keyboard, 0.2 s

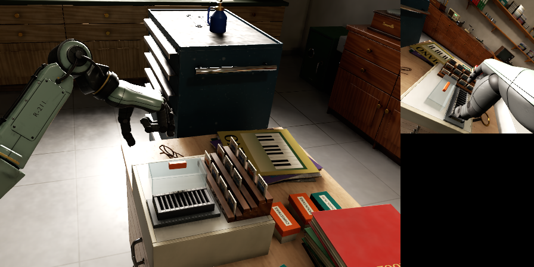R -91 454 747, 18 98 6, 95 -19 25, 53, tips 20 6 149, 20 104 150, 8 53 90, -13 49 80. Base. Camera 771, 3 51 86, 100 -7 0

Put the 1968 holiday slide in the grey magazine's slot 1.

> d36 f8 s26 i1 q1 l2 x6 thumb 0 5 0 index 0 -2 0
